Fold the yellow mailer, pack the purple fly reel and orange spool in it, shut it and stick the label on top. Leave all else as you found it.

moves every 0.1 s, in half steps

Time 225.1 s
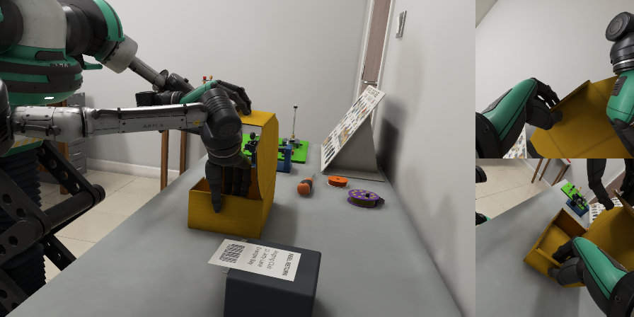C515 R494570431501600503516497599004t515537624i521556625m504556625r487556622l472555609e417523372 L503532457586547479456588518019t515469624i521435625m504436625r487438622l474438609e454531558

L488490526494502518500i500496499m500498500r501489499l499493500
L494490526496500517500t500506500i500493500m501495500r500494500l499492500
L498492525497498518500t500503500i500498501m501498500r500501500l500497500e500482521
L501494526500496518500t500504500i500498501m501496500r499500501l500496500e501480517
L504496526503494519500t500504500m500497499l500497500
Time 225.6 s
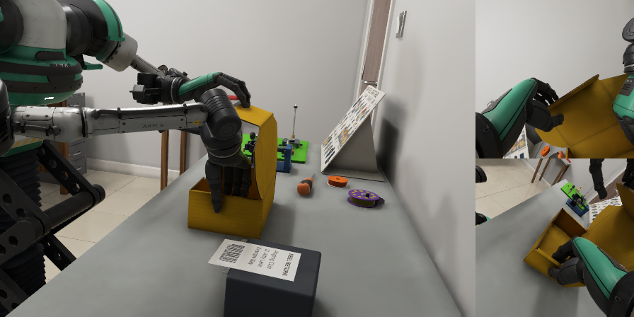C515 R494570431501600503517497599004t515537624i521556625m504556625r487556622l472555609e417523372 L501530464577560478442580515031t515475624i521428625m505429626r488429621l473429609e453527564

L505496527503494519500t500504500i500499500m500496499r500497500l500496500
Rt501515494i500492497m500496498r500498499 L505498527503494519500t500503500
Rt500505498i500497499m500499499r500499500 L508498528504494520500t500503500i500498500r500497500l500497500
Rt500499500i500501500m500501500r500501500l500501500 L506498526504494520500t500503500i500497500r500497500l500497500
R500498500t500499500i500502500r500502500l500502500 L508498528503494519500t500504500i500497500m499499501r500497500l500496500
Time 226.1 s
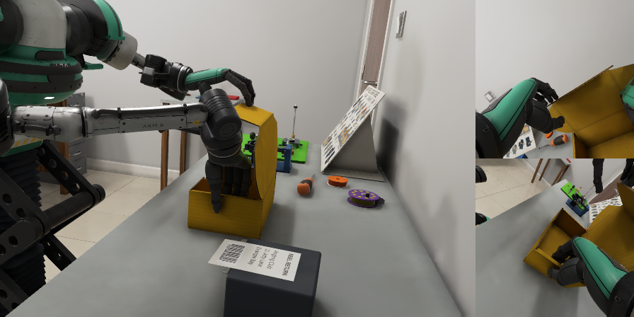C515 R494570431501600503517497599006t515535624i521557625m504557625r487556622l472555609e417523372 L502530471566573484428568514040t515480624i521425626m505425625r488425622l473424609e453523568

Rt500499500i500502500m500502500r500502500l500503500 L508498528504494517500i500497500m499499501
R500496500t500498500i500502500m500503500r500503500l500503500 L508498528504494517500t500503500i500497500m499498501r500497500l500497500
Rt500494500i500506500m500506500r500507500l500507500 L508498528503494519500t500503500i500498500m500498500
Rt500492500i500509500m500509500r500509500l498512500 L508498528503494519500t500503500i500498500m500497500r500497500l500497500
R500494500r500508500l499510500 L508498528504492520500m500498499
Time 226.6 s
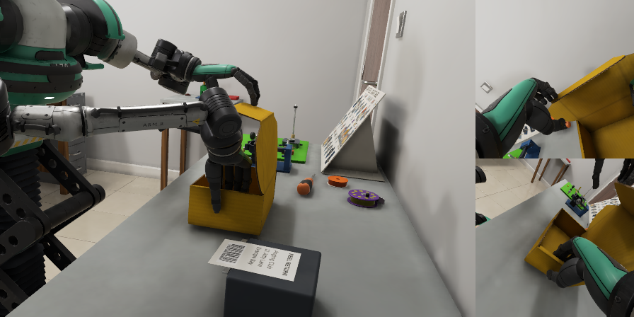C515 R495569431501600503517497599018t515530624i521563625m504563625r487563622l472563609e417523372 L504529479554583489417555511049t515484624i521421626m504421626r488421622l473420609e452520571

R500472500i500504500l501507500 L508500528504492520500t500503500i500498500m500496499r500497500l500497500e502480509
R500448500501500502500 L508500528503494519500i500498500
R499438496503504500500l501501500 L508498528503494519500t501504500i500496500r500496500l500497500
R497442490504508502500t500499500r500501500 L508500528504494520500l500497500
R496446477507514505500 L509500526504494520500t500504500i499496500m500498501r500496500l500496500
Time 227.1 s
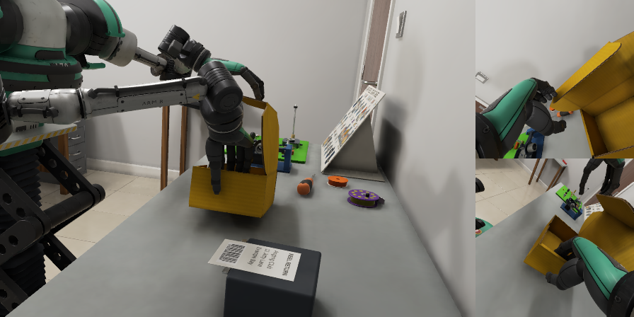C515 R494557430500600504520496598027t515526624i521568625m504568625r487568622l473570609e417519370 L505529486539592495408539507057t515489624i521415625m504417625r488417622l473415609e452515574

R496452467511522507500t500499500i500501500m500501500r500501500l500501500 L510498528504494517500t500503500
R493460458515528508500i500501500 L512498529503498516500t500504500i499497500m500497500r500497500l500498500
R490464454516532510500t500499500r500501500l500501500 L516498531504502515500i500498500r500497500l500498500
R490466451516534510500t500499500 L521500534506504513500t500503500m500497500r500497500l500497500
R491464452516534510500t500498500i500501500m500501500r500501500l500501500e459486467 L524502537505508512500t500503500m500497500r500497500l500499500
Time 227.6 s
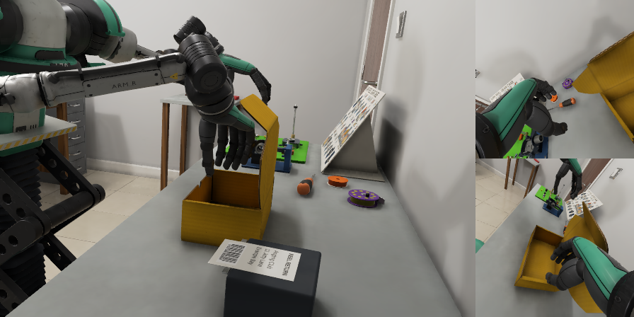C515 R492547420496598517544486589028t515525624i521569625m504569625r487569622l473572609e409517363 L509530495525597499403525508065t515493624i521412625m504413625r487413622l473410609e451512577

R491466452516534510500e458484470 L529504541505512509500t500503500i500498500m500497500r500497500l500498499
R492464454516534510500i500502500m500502500r500501500l500501500e458484472 L533504542506514508500t500503500m500497500
R495460460516534510500m500501500 L536500543505516506500t500503500i500497500m500497500r500497500l499495498
R499458464516534510500t500499500m500501500r500502500l500502500 L538500539505518506500t500503500
R504454471516534510500l500501500 L541494533504518505500t500503500i500497500m500497500r500497500l499494498
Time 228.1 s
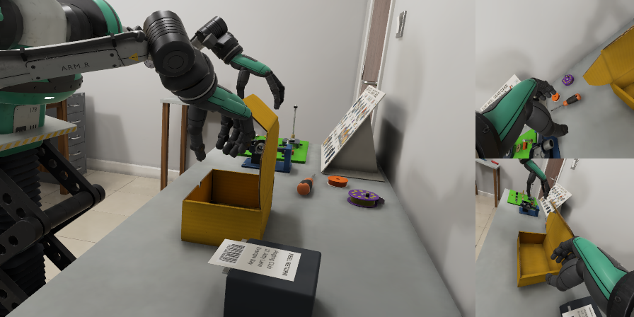C515 R491536409495594533571480568032t515524624i521571625m504571625r487571622l473573609e399513356 L517531505517598501404517522073t515497624i521409625m504409625r487408622l473410609e445507584

R506454476516532510500t500498500i500501500m500501500l500502500 L543488529504518505500t500503500r500497500
R510450481516532510500 L546484524505518506500t500503500i500497500m500497500r500496500l499495498
R512448487516534510500i500501500m500502500r500501500 L548480517505518506500t500503500i500497500m500497500l499496499
R514444488516534510500i500501500m500501500 L549476511504518505500t500503500i500497500m500496500r500497500l500497498
R514444488516534510500t500499500i500501500m500501500r500501500l500501500 L550474510505518506500t500503500i500497500r500498500l500497499
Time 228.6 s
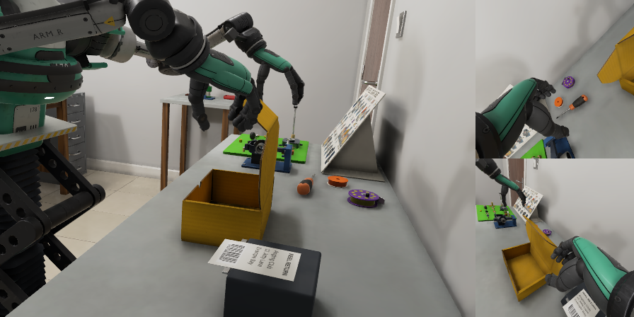C515 R494523405499588548589479540035t515522624i521572625m504572625r487573622l473575609e395509353 L529526511512599502408510538082t515502624i521404626m504404625r487404622l472404607e448506581

R513444491516534510500m500501500 L550474510505518506500t500503500i500497500m500497500r500497500l500497499e532490470
R513446491515534508500t500498500i500501500r500501499l500502500 L552474508505518506500t500503500i500497500m500497500r500497500l500497499
R513446491516534510500i500501500m500501500 L550472510505518503500t500503500i500497500m500497500r500497500l500498499
R513446491518534509500i500502500m500501500r500502500 L549474508505518503500t500503500m500497500r500497500l500498499
R513444491518534509500 L552472508505518506500i500498500m500497500r500497500l500498499
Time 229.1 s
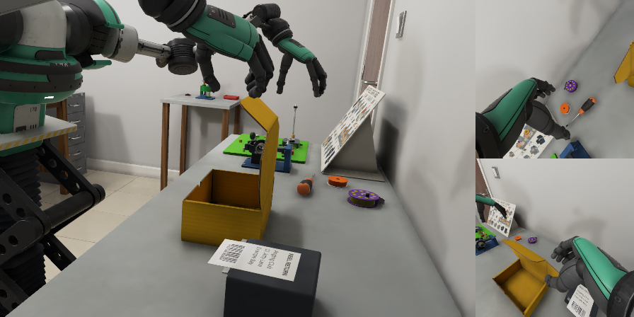C515 R498508403509580559598484507038t515520624i521573625m504573625r487574621l473577609e393504352 L543519514507600505416503554092t515507624i521399625m504400625r487400622l472400605e457504572

R512448490515532508500 L548476507505516506500t500501500
R508468494510520505500 L529484504504510502500i500499500
R502488499
hold
L498498501
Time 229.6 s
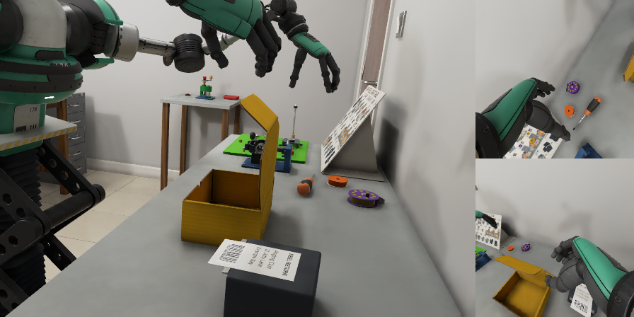C515 R500501402515576563599488491039t515520624i521575625m504574625r487575622l473577609e394502352 L549516515505600507420499560095t515508624i521398625m504398625r487398622l472399604e462501565

hold
hold
R500502500
hold
hold
hold
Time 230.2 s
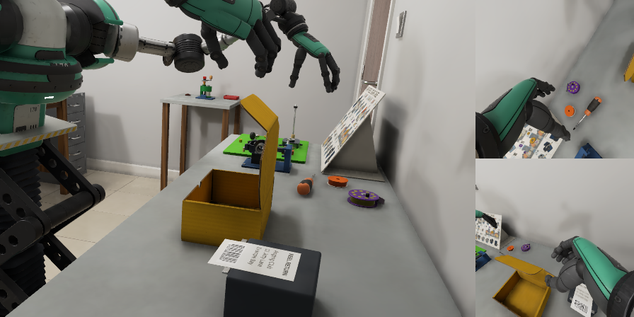C515 R500501402515576563599488491039t515520624i521575625m504574625r487575622l473577609e394502352 L549516515505600507420500560095t515508624i521398625m504398625r487398622l472399604e462501565

R498498486 L522504479497504500500
R495494470 L546508458493506498500
R496494461498498501500 L557510446493506498500
R496494461e492490496 L557510446495506497500
R494492465500498500500 L555510448493508495500
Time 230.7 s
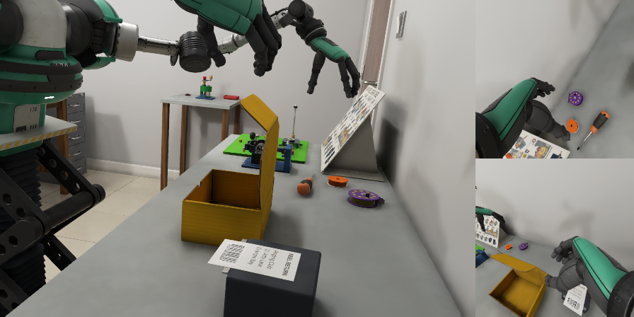C515 R499500394514577563599488492039t515520624i521575625m504574625r487575622l473577609e392501351 L562519503507600502423504564095t515508624i521398625m504398625r487398622l472399604e468500553

R494492468 L551510452493506495500
R496496480 L532506470
hold
hold
hold
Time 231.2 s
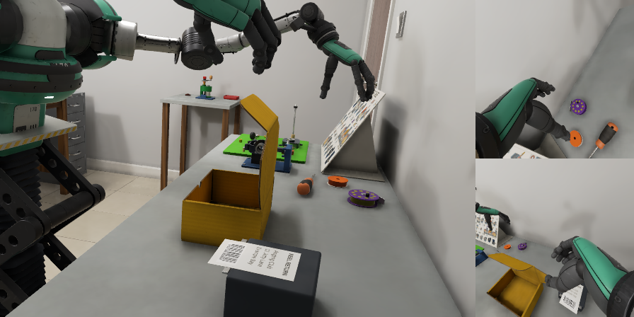C515 R499500390514577563599488492039t515520624i521575625m504574625r487575622l473577609e391500351 L567520498508600500425506565095t515508624i521398625m504398625r487398622l472399604e471497543

hold
L499500498
R502508499e506516500 L500510497e503514500
R502524499e511540501 L502524499e506536498
R503542500500498503500e516560500 L503542500e512558498
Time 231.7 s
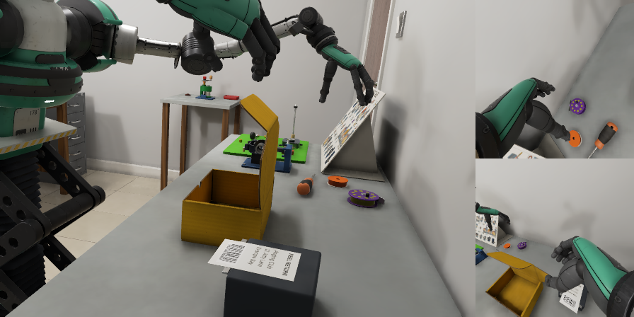C515 R499503390514577563599488492039t515520624i521575625m504574625r487575622l473577609e392504351 L567524498508600500425506565095t515508624i521398625m504398625r487398622l472399604e472501543

R504548499e516568500 L503550500e511570501
R503554500e512570498 L501556502501500502500e511574501
R500550500e507566496 L501550502e513570502
R500548500e509564495 L500548500e514570504
R500544500e512562495 L498544501e512568505
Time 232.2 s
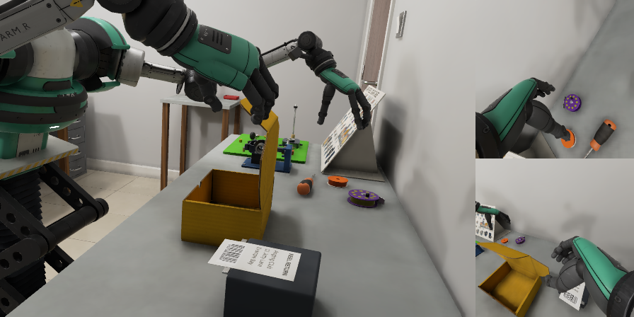C515 R499517390513577563599489493039t515520624i521575625m504574625r487575622l473577609e395522350 L568538498508600500425506565095t515508624i521398625m504398625r487398622l472399604e475520544

R500542500501500502500e510560497 L500542500e512564505
R498540501e510558497 L500540500e513562502
R498538501e512556495 L500536500e513560502
R498538501e510556494 L498538501e514562504
R500540500e510558494 L498540501e514564504
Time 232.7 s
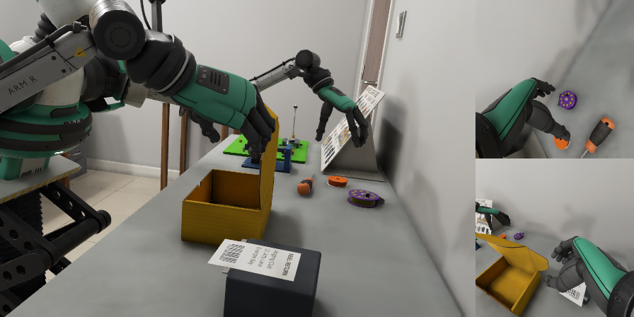C515 R499528390512577563599490493039t515520624i521575625m504574625r487575622l473577609e397537349 L568549498508600500425506565095t515508624i521398625m504398625r487398622l472399604e478537545

R500538500e512560495 L498538501e515564503
R498534501e515562496 L498534501e516564500
R496532501499500498500e517562496 L497530500e517564499
R496522501e522560495 L497520500499500498500e519558497
R496508501500500497500e520542499 L497504500e515538496
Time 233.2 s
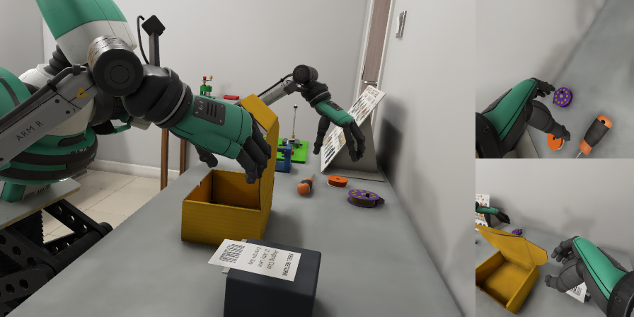C515 R499537390513577562599489493039t515520624i521575625m504574625r487575622l473577609e402553348 L567557498508600500425506565095t515508624i521398625m504398625r487398622l472399604e482554545

R496496501e511520501 L497494503e506514495
R496492501 L496490501
hold
hold
hold
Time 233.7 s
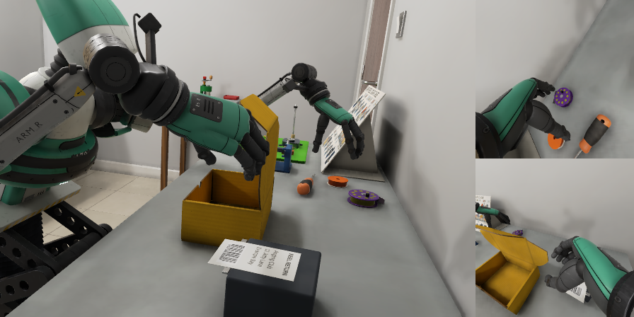C515 R499536390514577563599488493039t515520624i521575625m504574625r487575622l473577609e403556348 L567556498508600500425507565095t515508624i521398625m504398625r487398622l472399604e483555544

L534510472
L561518445
L568526437
L561530451
L548536473
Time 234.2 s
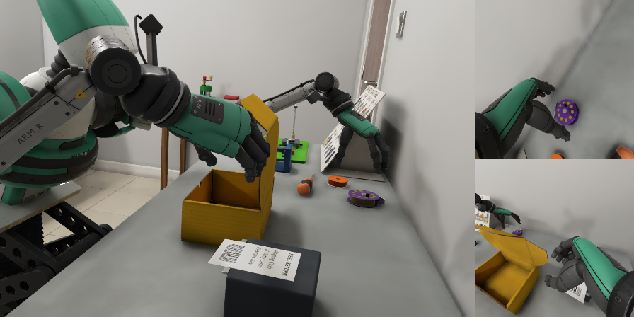C515 R499536390514577563599488493039t515520624i521575625m504574625r487575622l473577609e403556348 L581562487507600500425506566095t515508624i521398625m504398625r487398622l472399604e487547531

L535542491
R498500501 L526548506
L522544510
L512530508499500498500
hold
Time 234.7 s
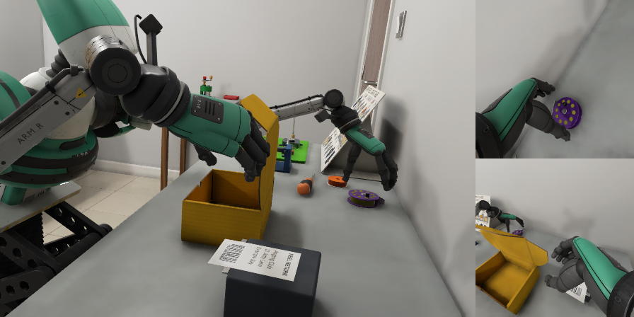C515 R499536390514577563599488493039t515520624i521575625m504574625r487575622l473577609e403556348 L586572488508600499425507566095t515508624i521398625m504398625r487398622l472399604e488546526

hold
hold
L498508501
L498516501
L498524501502500499500
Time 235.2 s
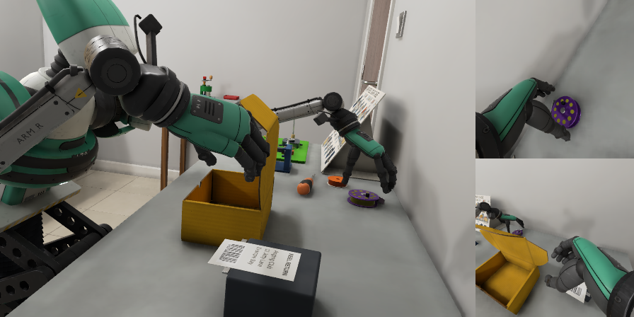C515 R499536390514577563599488493039t515520624i521575625m504574625r487575622l473577609e403556348 L586574488509600499425507565095t515508624i521398625m504398625r487398622l472399604e488548527

L498530501
L498534501500500500500
L500532500
L500520500
L499508498
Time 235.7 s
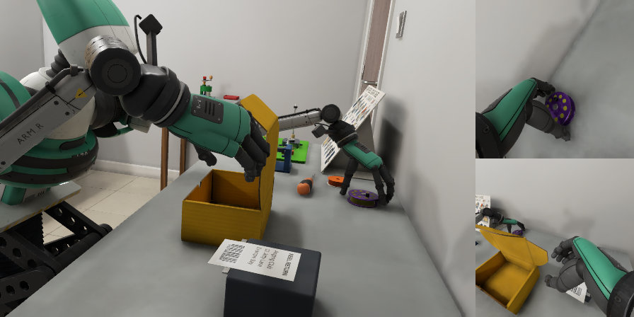C515 R499536390514577563599488493039t515520624i521575625m504574625r487575622l473577609e403556348 L586581488509600500425507566095t515508624i521398625m504398625r487398622l472399604e487552528

hold
Lt500498500i500502500m500503500r500502500l500502501
Lt500492500i500508500m500508500r500508500l500506503
Lt500489500i500511500m500512500r500512500l500509504
Lt500489500i500510500m500512500r500512500l500508504
Lt500489500i500510500m500512500r500512500l500510503
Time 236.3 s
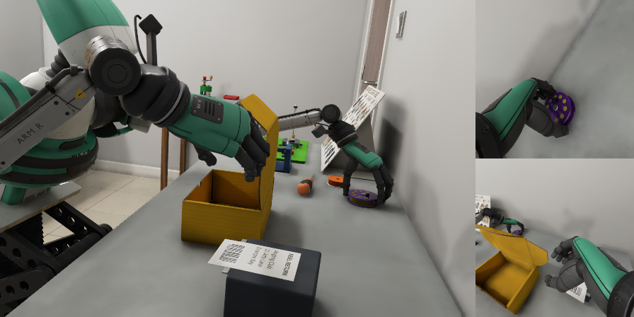C515 R499536390514577563599488493039t515520624i521575625m504574625r487575622l473577609e403556348 L586581488509600500425507566073t515497625i521409626m504409625r487408622l472407608e487552528

Lt500488500i500511500m500512500r500512500l500509501
Lt500499500i500499500m501500500r500505500l500504500
Lt500491500i499500500m501499500r501500500
Lt500483500i500503500m500500499r501500500
Lt500479499i500507500m500504499
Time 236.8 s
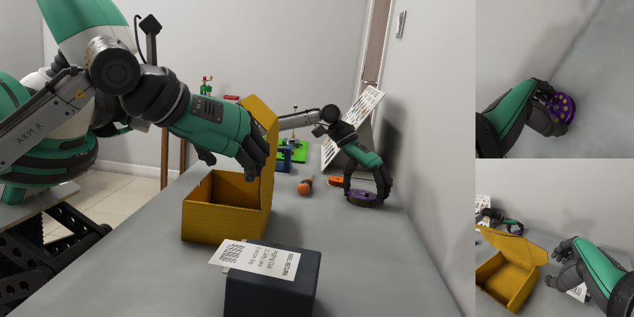C515 R499536390514577563599488493039t515520624i521575625m504574625r487575622l473577609e403556348 L586581488509600500425507566068t516494624i521411626m504412626r487412622l473414609e487552528

Lt499483499i500509500m500505499
Lt499483499i500511500m500508499l500501500
Lt499484499
Lt500484499
hold
hold
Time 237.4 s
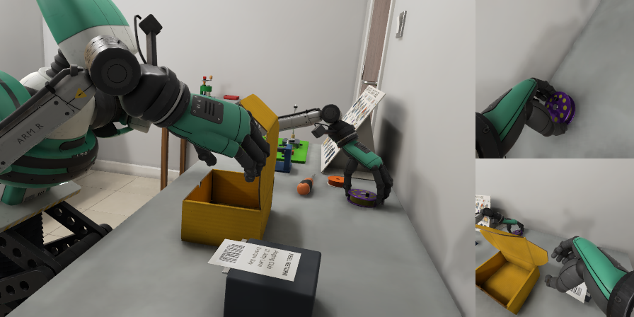C515 R499536390514577563599488493039t515520624i521575625m504574625r487575622l473577609e403556348 L586581488509600500425507565065t515492624i521411626m504412625r487411622l473415609e487552528

L497486500
L494472502
L493460501
L492454499
L486438493
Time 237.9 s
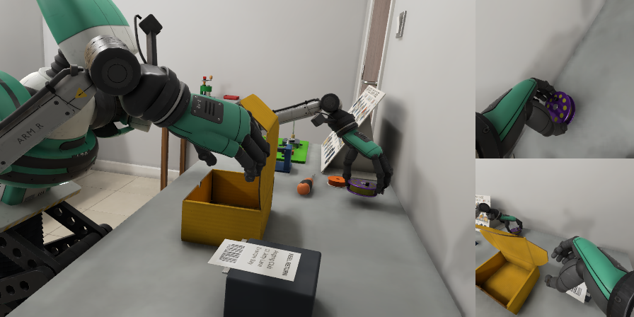C515 R499536390514577563599488493039t515520624i521575625m504574625r487575622l473577609e403556348 L585572488509600500425507566065t515492624i521411626m504412625r487412622l473415609e487550528

L479422494
L457422505
L434434522
L419448535e483532567
L413452540
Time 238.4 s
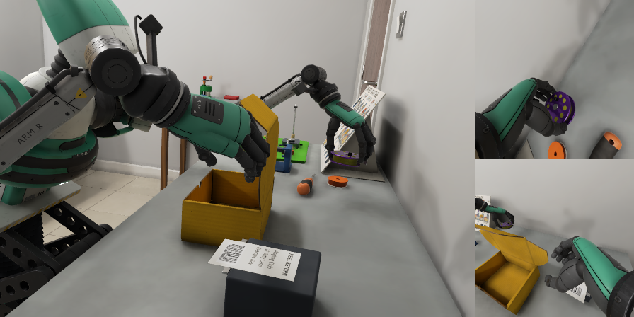C515 R499536390514577563599488493039t515520624i521575625m504574625r487575622l473577609e403556348 L570555492510600500425508565065t515492624i521411626m504412625r487412622l473415609e486552537

L409454541
L407454539
L407454539
L415456538
L445472525
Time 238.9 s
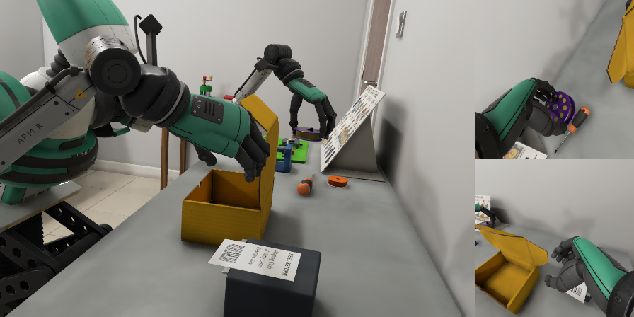C515 R499536390514577563599488493039t515520624i521575625m504574625r487575622l473577609e403556348 L548543502510600499425508565065t515492624i521411626m504412625r487412622l473415609e480557552

L479490510
hold
hold
L458504488500496500500
L414512476500492500500
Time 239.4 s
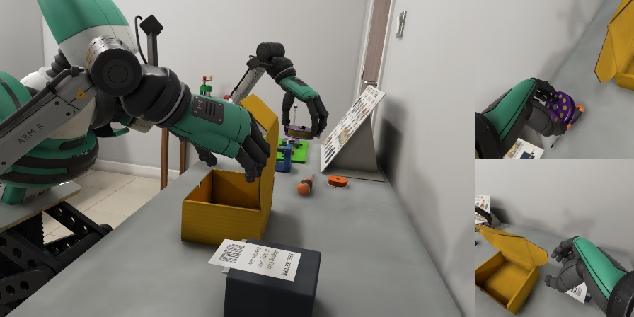C515 R499536390514577563599488493039t515520624i521575625m504574625r487575622l473577609e403556348 L541544500509600499424507564065t515492624i521411626m504412625r487412622l473415609e479558554

L394518472500490500500e471520543
L395518469501488502500e470498554
L398518466501488502500e475488550
L402518462498490501500e481480540
L413516453498490501500e495474522
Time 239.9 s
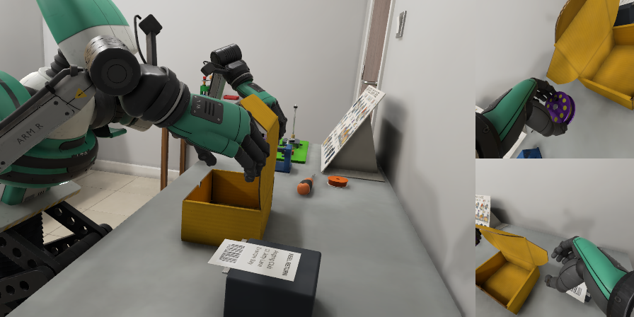C515 R499536390514577563599488493039t515520624i521575625m504574625r487575622l473577609e403556348 L515549491510600501418508556065t515492624i521411626m504412625r487412622l473415609e472559565

L425512443500490503500e512470498
L439508428500490503500e529462475
L451506418498490501500e539452459
L465504406500488500500e546444443
L476502397500490500500e547440426
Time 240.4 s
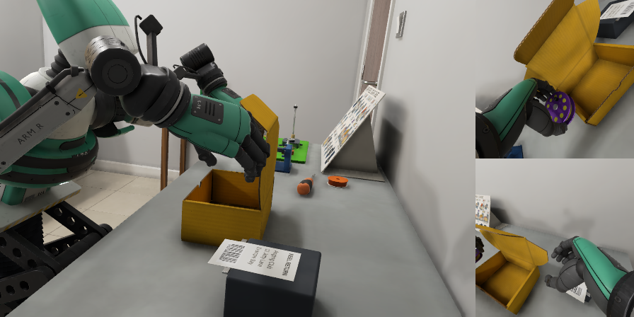C515 R499536390514577563599488493039t515520624i521575625m504574625r487575622l473577609e403556348 L502551470509600502412507547065t515492624i521411626m504412625r487412622l473415609e479548558

L480500393498490501500e543440414
L482502392498490501500e534438411
L482500392498490501500e525436406
L482500395499490498500e516436405
L487510404499490498500e509458408
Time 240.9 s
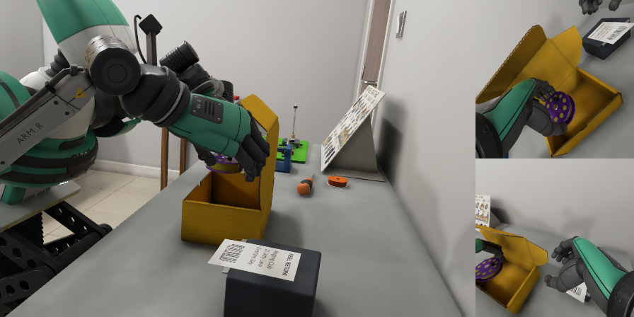C515 R499536390514577563599488493039t515520624i521575625m504574625r487575622l473577609e403556348 L497552443509600503408507539065t515492624i521411626m504412625r487412622l473415609e488531533

L494524416497492500500e504488421
L506552445e502518456
L516582476498498501500e502540490
L515594496i498511500r501503500e502548509
L507588499e502542512
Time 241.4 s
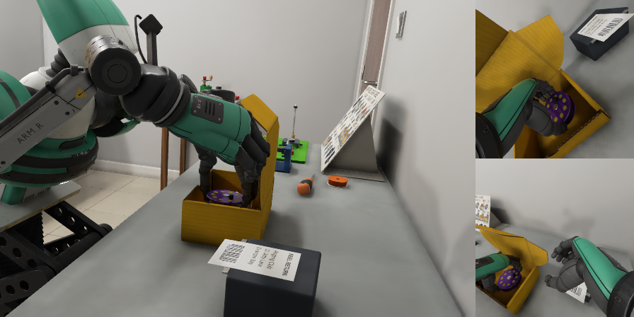C515 R499536390514577563599488493039t515520624i521575625m504574625r487575622l473577609e403555348 L499570433508600503407506535065t515492624i521411626m504412625r487412622l473415609e488535523

L500568500
L498544501
L498526501
L498522501
L500512500
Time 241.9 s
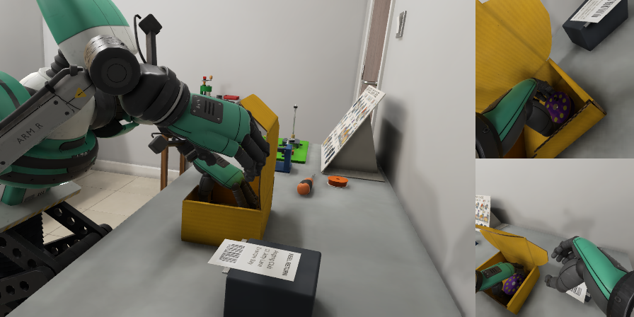C515 R498536390514577563599488493039t515520624i521575625m504574625r487575622l473577609e403556348 L499580433509600503407507536065t515493624i520412626m504413625r487412622l473415609e488541524

L500506500500500500500
hold
hold
L500500500500500500500
hold
hold
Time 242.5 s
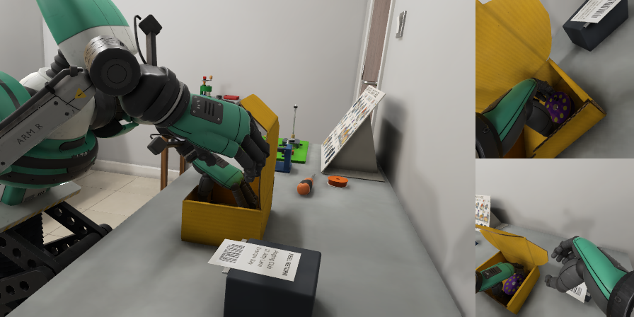C515 R499536390514577563599488493039t515520624i521575625m504574625r487575622l473577609e403556348 L499580433510599503407508535065t515493624i520412626m504413625r487412622l473415609e488541524

hold
L500498500500500500500
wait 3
Li500509500m501505500
L500500500t500492500i500504500m500503500r501501500
Lt500501500i499500500m499500500r500499500
Li500499500m500499500l500499500
Lt500501500i500498500m500498500r500498500l500498500
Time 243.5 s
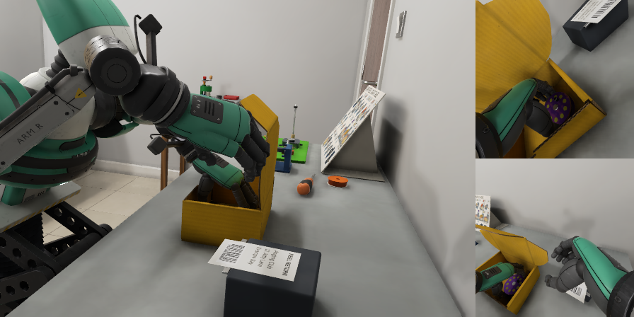C515 R499536390514577563599488493039t515520624i521575625m504574625r487575622l473577609e403556348 L499580432510599503407508535069t515495624i520410625m503412625r487412622l473414609e488541524

Lt500501500i500498500m500498500r500497500l500497500
Lt500503500i500497500m500497500r500496500
Lt500509500i500492500m500492500r500492500l500492498
Li500494500m500492500r501491500l500492498
Lt500505500m500492500r501494500
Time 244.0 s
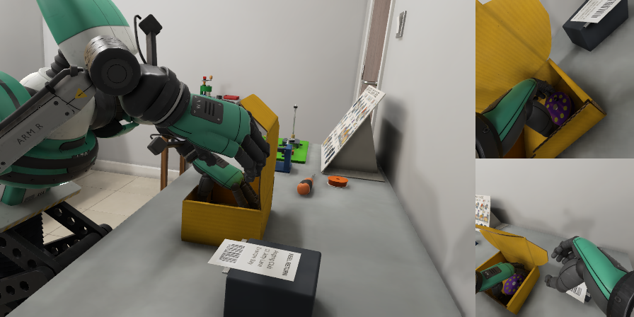C515 R499536390514577563599488493039t515520624i521575625m504574625r487575622l473577609e403556348 L499580432510599503407508536085t515504624i520403626m504404625r487402622l473405607e488541524

Li501500500r500499500l500496498
L498474501500500503500m500499500r500501500
L498434501m500501500
L493404504
L485394504e499448490
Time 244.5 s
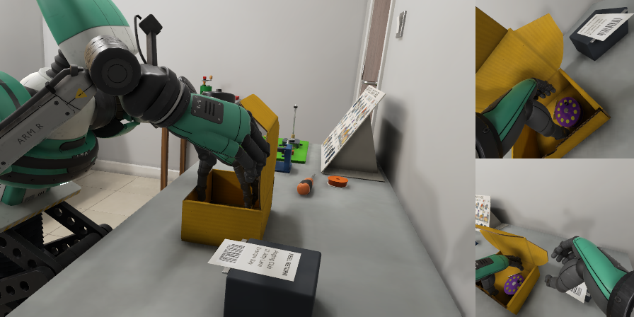C515 R499536390514577563599488493039t515520624i521575625m504574625r487575622l473577609e403556348 L498565433508600502407507535086t515504624i521403626m504402625r488402622l473405607e488537523

L483406517e498450501
L487424534500502500500t500499500l499498499e497458524
L498452562501504502500i500501500m500501500r500501500e495474559
L511476587501504502500i499500500r500500499e491494589
L520494604501504502500i500501500r500501500e484512608
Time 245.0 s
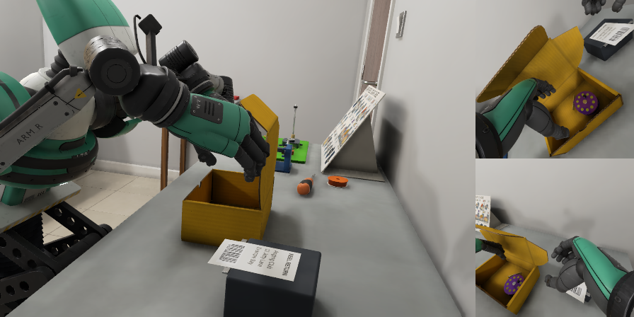C515 R499536390514577563599488493039t515520624i521575625m504574625r487575622l473577609e403556348 L498551448508600502408507538084t515503624i521403626m504403625r488403621l473406607e487528534

L521498608500504503500e474516611
L521498608500504503500
L520498607501504502500t500499500r500501500l499498499
L524498603501504502500m500501500
L529498599500504503500
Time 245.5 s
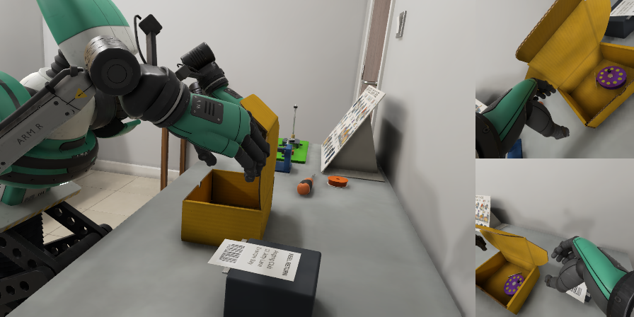C515 R499536390514577563599488493039t515520624i521575625m504574625r487575622l473577609e403556348 L504551476506600501409505541083t515502624i521404626m504403625r488404622l473407608e477533563

L539502593501504504500i500501500m500502500
L551504582e447504561
L565506568501504502500
L578506557500504503500t500499500r500501500l499497499
L588510551500504503500
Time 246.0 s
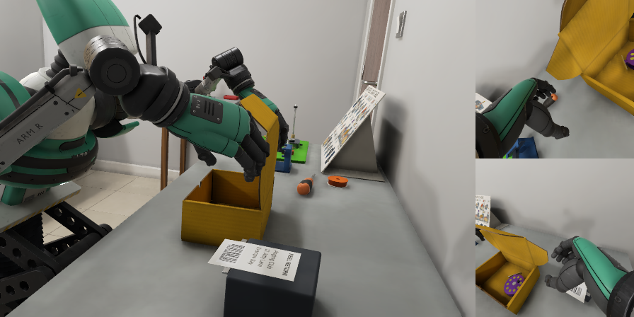C515 R499536390514577563599488493039t515520624i521575625m504574625r487575622l473577609e403556348 L520552495503600501411502545081t515501624i521405626m504405625r488404621l473406607e465535578

L596510545498504501500
L600512541500504500500
L602512540500504500500r500501500
L600512541500504500500t500497500l500501500
L599512539498504501500t500492501i500503500m500502500r500501500e526500472
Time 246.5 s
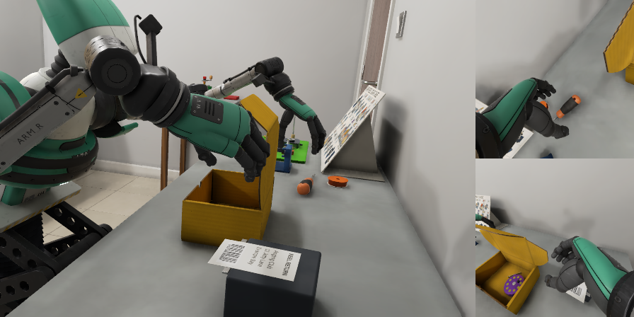C515 R499536390514577563599488493039t515520624i521575625m504574625r487575622l473577609e403556348 L547556506502600501412501548079t515499624i521405626m504405625r488405621l472405607e468538575

L600512538498504501500t500498500i499500500m500501500e531496466
L600512538500504500500t500502500i500501500m500501500l500501501
L594514536500504500500l501502501
L584518534
L569526528500502500500l500499500
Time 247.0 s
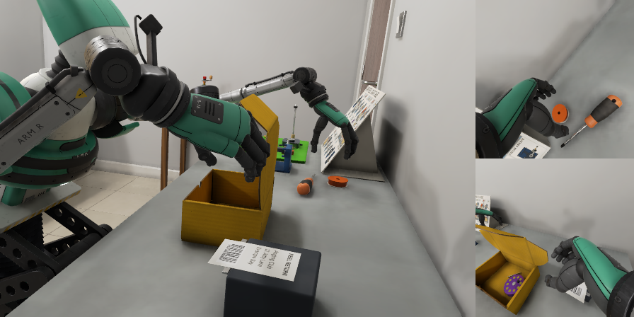C515 R499536390514577563599488493039t515520624i521575625m504574625r487575622l473577609e403556348 L571561517500600500414500551078t515499625i521407626m504406625r488406621l473407608e477538564

L552536521
L536542514
L526546512
L516536510
hold
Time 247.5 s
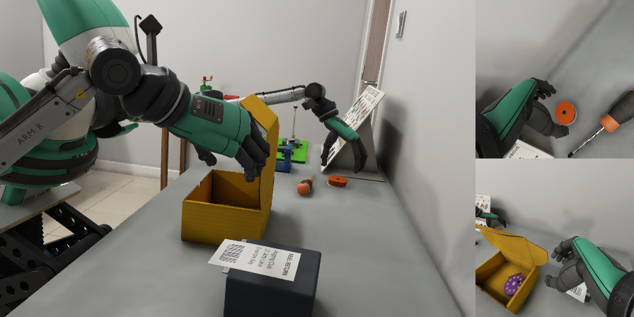C515 R499536390514577563599488493039t515520624i521575625m504574625r487575622l473577609e403556348 L578571521500600500414500552078t515500625i521407626m504406625r488406621l473406607e481540558

hold
hold
hold
hold
L500510500
L500520500
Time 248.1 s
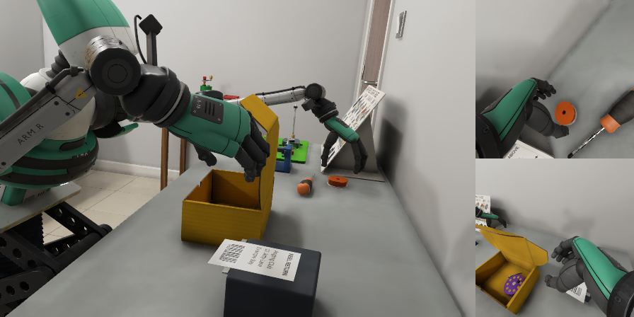C515 R499536390514577563599488493039t515520624i521575625m504574625r487575622l473577609e403556348 L578571520500600500414500551078t515500625i521407626m504406625r488406621l473406607e480541558

L500528500
L500532500
L500534500
L500530500
L498520501
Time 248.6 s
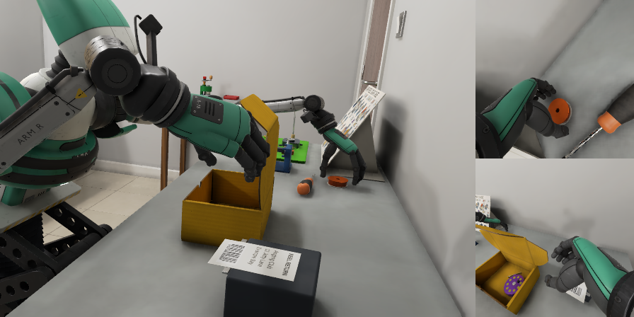C515 R499536390514577563599488493039t515520624i521575625m504574625r487575622l473577609e403556348 L579580520500600500414500551078t515500625i521407626m504406625r488406621l473406607e480544558

hold
hold
Lt500498500i500502500m500503500r500503500l500503501
Lt500492500i500507500m500508500r500509500l500508502
Lt500489500i500511500m500512500r500512500l500512501
